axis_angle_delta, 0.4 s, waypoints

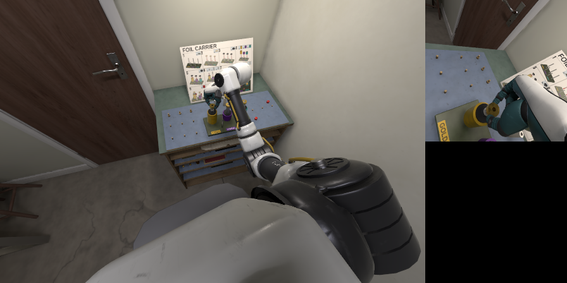R 530 -254 153, 0 0 -100, 87 50 0, 12, tips 15 28 124, 15 65 125, 6 45 63, -10 42 56, -22 42 51. Base. Camera 58 -33 672, 47 -22 -86, -42 -91 0

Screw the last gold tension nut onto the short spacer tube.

position: 0.0 0.0 -1.2; rotation: -0.13 -0.03 -0.99 4.5; gripper: 0.0; thumb: 0.1 1.1 -0.3; index: 0.2 -1.1 -0.3; middle: 0.0 0.0 0.0; ring: 0.0 0.1 0.0; little: 0.1 -0.1 0.1
base: 0.0 0.0 0.0
